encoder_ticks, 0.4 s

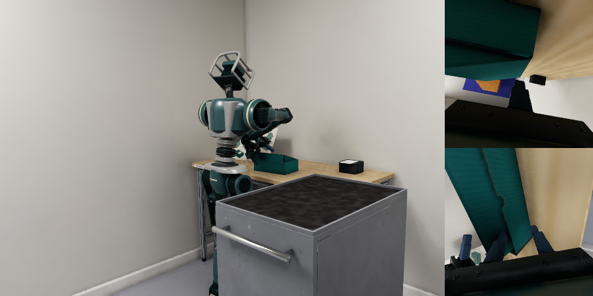R joints 87 -12 -123 109 -137 84 40, 347 85 83, 63 5 -78, -77 -7 -63, 50. L joints 53 41 -62 74 -58 61 -80, 529 122 131, 4 -86 -51, 100 4 0, 0. Torso joints 496. Base. Camera -1395 -1621 533, 63 76 -14, 76 -64 -3
3043,1914,650,3286,484,3003,2508,50,2646,2519,1338,2887,1393,2744,1136,0,496,0,0,2048

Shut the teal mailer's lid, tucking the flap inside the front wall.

3043,1914,650,3286,484,3003,2508,50,2611,2652,1271,3151,1306,2531,1325,0,496,0,0,2048
